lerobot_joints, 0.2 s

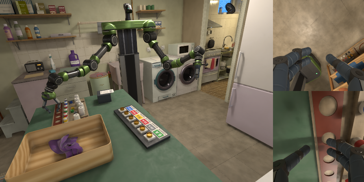R joints 45 55 38 -20 -56 -136, 602 -758 42, 14 3 -99, -18 98 0, 34, tips 0 -26 145, 12 25 147, -12 25 147. L joints 33 34 90 39 -104 125, 598 470 114, 0 0 -100, 77 -63 0, 30, tips 0 24 145, 12 -23 147, -12 -23 147. Torso joints 593. Base. Camera 1667 -376 529, -90 22 -38, 27 96 -7
{"right_j1.pos": 44.8, "right_j2.pos": 54.7, "right_j3.pos": 37.6, "right_j4.pos": -19.6, "right_j5.pos": -56.2, "right_j6.pos": -136.5, "right_grip.pos": 27, "right_thumb_x.pos": 0.0, "right_thumb_y.pos": -26.2, "right_thumb_z.pos": 145.3, "right_index_x.pos": 11.5, "right_index_y.pos": 24.6, "right_index_z.pos": 146.7, "right_middle_x.pos": -11.5, "right_middle_y.pos": 24.6, "right_middle_z.pos": 146.7, "left_j1.pos": 32.6, "left_j2.pos": 33.6, "left_j3.pos": 89.5, "left_j4.pos": 39.2, "left_j5.pos": -104.5, "left_j6.pos": 124.6, "left_grip.pos": 24, "left_thumb_x.pos": 0.0, "left_thumb_y.pos": 24.1, "left_thumb_z.pos": 145.3, "left_index_x.pos": 11.5, "left_index_y.pos": -23.1, "left_index_z.pos": 146.8, "left_middle_x.pos": -11.5, "left_middle_y.pos": -23.1, "left_middle_z.pos": 146.8, "t1.pos": 593.0, "forward.pos": 0.0, "left.pos": 0.0, "turn_left.pos": 0.0}

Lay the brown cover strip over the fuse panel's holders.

{"right_j1.pos": 44.8, "right_j2.pos": 55.2, "right_j3.pos": 34.7, "right_j4.pos": -20.2, "right_j5.pos": -53.8, "right_j6.pos": -135.3, "right_grip.pos": 27, "right_thumb_x.pos": 0.0, "right_thumb_y.pos": -25.7, "right_thumb_z.pos": 145.4, "right_index_x.pos": 11.5, "right_index_y.pos": 24.9, "right_index_z.pos": 146.8, "right_middle_x.pos": -11.5, "right_middle_y.pos": 24.9, "right_middle_z.pos": 146.8, "left_j1.pos": 32.6, "left_j2.pos": 33.6, "left_j3.pos": 89.5, "left_j4.pos": 39.2, "left_j5.pos": -104.4, "left_j6.pos": 124.5, "left_grip.pos": 24, "left_thumb_x.pos": 0.0, "left_thumb_y.pos": 24.4, "left_thumb_z.pos": 146.1, "left_index_x.pos": 11.5, "left_index_y.pos": -23.4, "left_index_z.pos": 146.9, "left_middle_x.pos": -11.5, "left_middle_y.pos": -23.4, "left_middle_z.pos": 146.9, "t1.pos": 593.0, "forward.pos": 0.1, "left.pos": 0.1, "turn_left.pos": 0.0}
